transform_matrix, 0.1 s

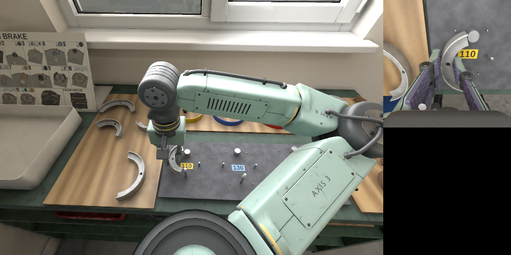R 495 71 64, 0 0 -100, -1 -100 0, 19. Base. Camera 235 3 489, 67 3 -74, 4 -100 0
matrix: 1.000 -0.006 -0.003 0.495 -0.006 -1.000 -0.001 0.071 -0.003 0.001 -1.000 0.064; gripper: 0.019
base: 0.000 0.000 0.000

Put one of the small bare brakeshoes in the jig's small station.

matrix: 1.000 -0.006 -0.003 0.496 -0.006 -1.000 -0.001 0.070 -0.003 0.001 -1.000 0.061; gripper: 0.000
